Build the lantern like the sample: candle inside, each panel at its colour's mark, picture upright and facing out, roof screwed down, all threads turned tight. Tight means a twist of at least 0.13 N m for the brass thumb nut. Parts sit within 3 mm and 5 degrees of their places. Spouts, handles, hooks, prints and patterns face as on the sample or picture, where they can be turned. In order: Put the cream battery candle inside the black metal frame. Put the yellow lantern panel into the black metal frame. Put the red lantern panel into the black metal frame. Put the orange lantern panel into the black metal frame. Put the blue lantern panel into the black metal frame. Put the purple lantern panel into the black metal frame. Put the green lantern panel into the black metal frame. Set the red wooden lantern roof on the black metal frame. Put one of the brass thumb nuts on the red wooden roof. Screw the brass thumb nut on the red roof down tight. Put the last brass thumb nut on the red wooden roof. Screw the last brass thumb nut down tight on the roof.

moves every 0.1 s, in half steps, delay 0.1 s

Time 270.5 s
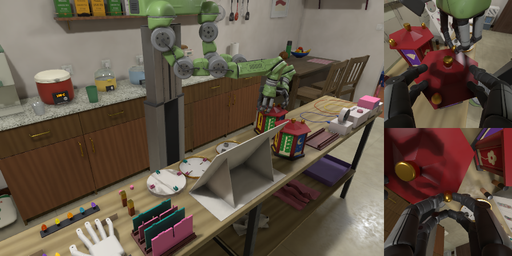C528 R598636565483598502490500400010t518488646i518513646m482504643r482495642e531575561 L620634584455557431416500554080t519548647i518452646m482451646r482548647e572586634

R498496500500506500500 Lm500499500
hold
Lm500501500
hold
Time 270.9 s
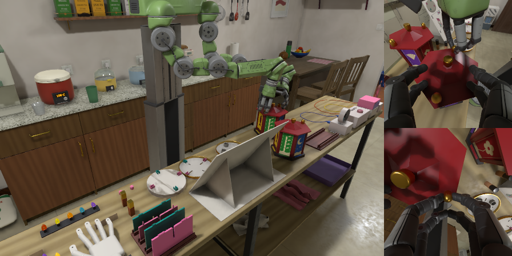C528 R598636565483598503485500401009t518488646i518513646m482504643r482495642e531575561 L620634584455557431416500554080t519548647i518452646m482450647r482548647e572586634

hold
Lm500502500
R498494498
Lm500503500
hold
Lr500499500
R498494500 Lm500503500
Rt501520490i500470484m500477486r500522487
Rt500504498i500494498m500496498r500504498 Lm500504500
Rt500499500i500501500m500501500r500499500 Lr500499500
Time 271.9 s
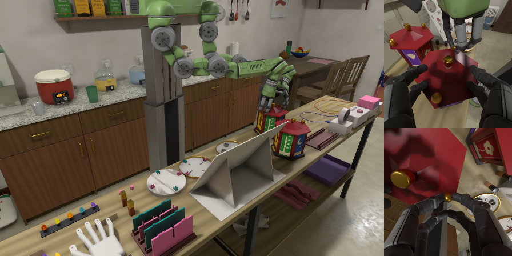C528 R598636565482598503485500401010t518487646i518513646m482504643r482495643e531574561 L620634584455557431416500554080t519548647i518452646m482451647r482548647e572586634

Rt500499500i500501500m500501500r500499500
Rt500499500i500501500m500501500r500499500 Lm500504500
Rt500498499i500501499m500501499r500499499
Rt501494500i500504499m500509501r500493501
